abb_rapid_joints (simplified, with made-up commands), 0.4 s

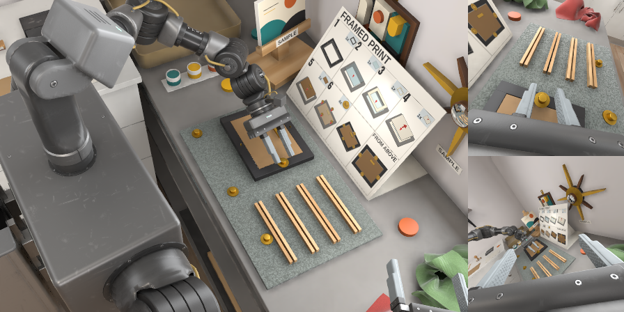R joints -23 75 23 119 -23 29 -92, 471 -363 339, 55 82 -14, 77 -57 -27, 110. L joints 69 39 -98 83 -29 25 -133, 550 128 60, 1 -80 -60, -100 -1 0, 32. Torso joints 754. Base. Camera 4 -521 1165, 32 51 -80, 85 -52 0
T_ROB_R: MoveAbsJ [-22.5,75.3,23.3,119.1,-23.1,28.8,-92.3], v10, fine, tool0;
T_ROB_R: g_MoveTo 110.0;
T_ROB_L: MoveAbsJ [68.9,39.2,-98.3,83.3,-28.8,25.4,-132.5], v10, fine, tool0;
T_ROB_L: g_MoveTo 32.4;
Set_torso [754.3];
Set_base [0.0,0.0,0.0];

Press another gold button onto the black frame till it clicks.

T_ROB_R: MoveAbsJ [-22.5,75.3,23.1,119.0,-23.1,28.9,-92.4], v10, fine, tool0;
T_ROB_L: MoveAbsJ [65.6,49.8,-96.1,103.9,-26.2,12.5,-127.6], v300, fine, tool0;
